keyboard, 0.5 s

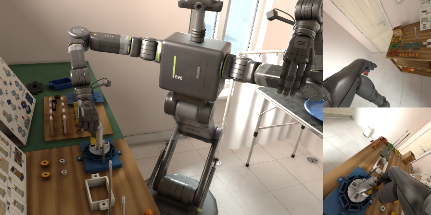R -215 694 1040, 0 100 0, 43 0 -91, 0, tips 15 36 124, 16 57 126, 7 45 63, -10 42 56, -22 42 51. L 388 339 839, 0 100 0, 40 0 91, 96, tips 15 12 123, 21 -106 124, 4 -106 125, -13 -107 122, -28 -104 102. Base. Camera 816, 4 47 88, 100 -8 0

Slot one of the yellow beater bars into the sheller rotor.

R> f4 w2 k2 x1
